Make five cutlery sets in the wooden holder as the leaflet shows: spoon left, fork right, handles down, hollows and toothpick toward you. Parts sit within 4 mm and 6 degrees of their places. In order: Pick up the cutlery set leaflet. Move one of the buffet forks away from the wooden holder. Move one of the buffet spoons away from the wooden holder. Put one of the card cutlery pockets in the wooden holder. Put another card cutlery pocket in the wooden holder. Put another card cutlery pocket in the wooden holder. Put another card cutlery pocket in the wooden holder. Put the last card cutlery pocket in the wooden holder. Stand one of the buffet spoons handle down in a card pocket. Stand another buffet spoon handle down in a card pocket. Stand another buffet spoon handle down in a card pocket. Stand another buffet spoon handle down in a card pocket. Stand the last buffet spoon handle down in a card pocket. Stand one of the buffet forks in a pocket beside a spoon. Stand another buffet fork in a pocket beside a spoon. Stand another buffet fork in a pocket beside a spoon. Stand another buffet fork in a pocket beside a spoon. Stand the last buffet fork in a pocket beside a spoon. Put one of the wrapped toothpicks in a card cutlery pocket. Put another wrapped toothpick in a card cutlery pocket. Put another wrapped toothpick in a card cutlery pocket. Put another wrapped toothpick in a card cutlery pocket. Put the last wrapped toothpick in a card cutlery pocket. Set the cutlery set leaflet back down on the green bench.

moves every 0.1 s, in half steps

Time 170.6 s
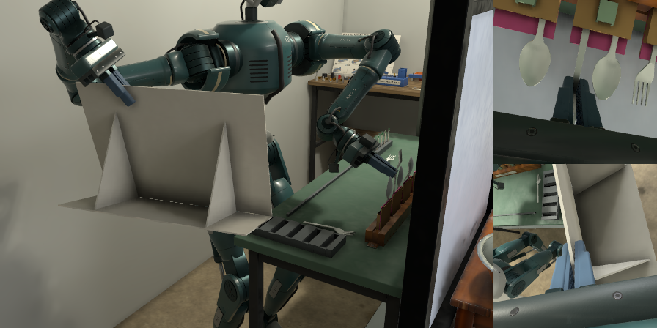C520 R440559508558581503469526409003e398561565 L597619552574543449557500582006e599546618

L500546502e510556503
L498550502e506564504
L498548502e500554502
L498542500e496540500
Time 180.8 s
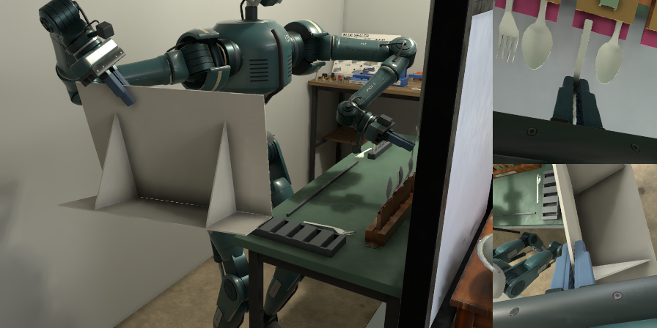C520 R440559508558581503469526409003e397561566 L621613592579533449554500584006e626556662

L511506491e502512508
L513510491e501518510
L508514494e501520510
L504518498e500514502
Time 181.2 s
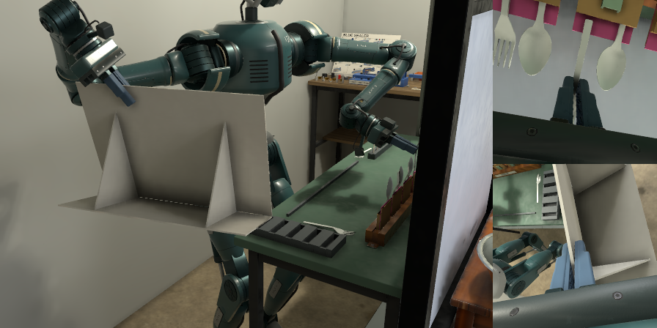C520 R440559508558581503469526409003e398561565 L623615590579533449554500584006e626559663

L500526500e498516496
L498536500
L498546502e494538498
L498550502e494546506
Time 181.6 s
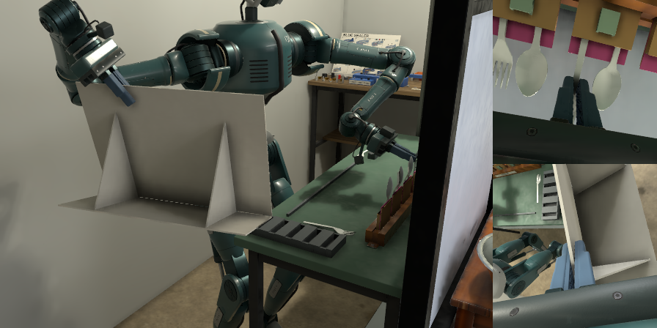C520 R440559508559581503469526409003e398561565 L623622590579533449554500584006e626565662

L498548502
L498540500
L498530500
L498516502
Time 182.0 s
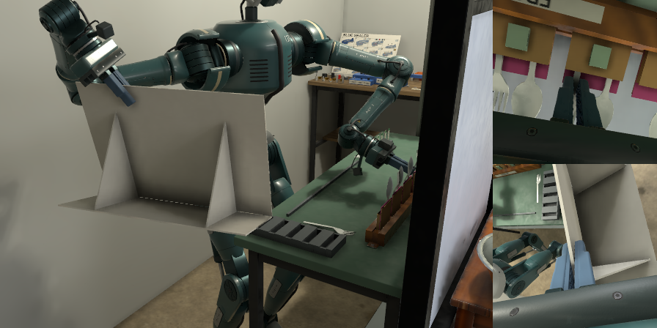C520 R440559508558581503469526409003e397561565 L623631590579533449554500584006e624572662

L500506502
L500500500
hold
L500498500500500500510
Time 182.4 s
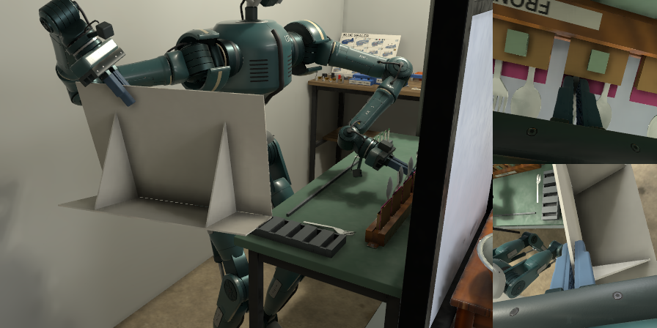C520 R440559508558581503469526409003e398561565 L622632591579533449554500584006e624572662

L500498500500500500507
hold
hold
L498500502
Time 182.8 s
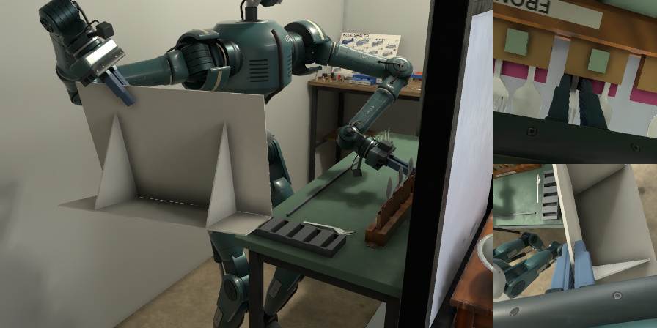C520 R440559508558581503469526409003e398561565 L622632591579533449554500584013e624572662

L483492511
L469480520e501510514
L471450520e504504526
L483422513e512476527
